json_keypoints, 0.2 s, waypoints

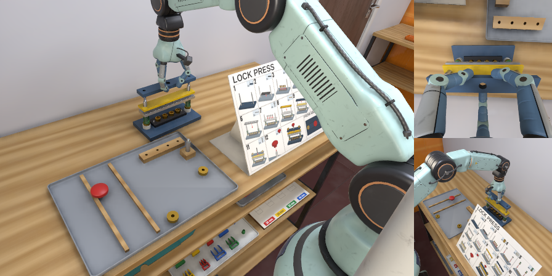R 651 1 161, 0 -1 -100, 45 89 -1, 43, tips 0 -29 146, 24 12 146, -29 17 147. Base. Camera -29 428 612, 57 -52 -64, -61 -79 9
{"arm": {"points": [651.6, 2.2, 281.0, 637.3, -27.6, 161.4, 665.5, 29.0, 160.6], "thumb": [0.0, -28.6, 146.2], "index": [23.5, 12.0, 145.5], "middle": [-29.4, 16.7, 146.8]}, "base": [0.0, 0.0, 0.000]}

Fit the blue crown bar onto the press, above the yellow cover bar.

{"arm": {"points": [651.3, 2.1, 276.4, 640.4, -21.3, 156.8, 662.0, 22.2, 156.2], "thumb": [0.0, -26.2, 145.5], "index": [19.6, 12.8, 144.5], "middle": [-22.8, 11.8, 144.6]}, "base": [-0.1, 0.0, 0.000]}
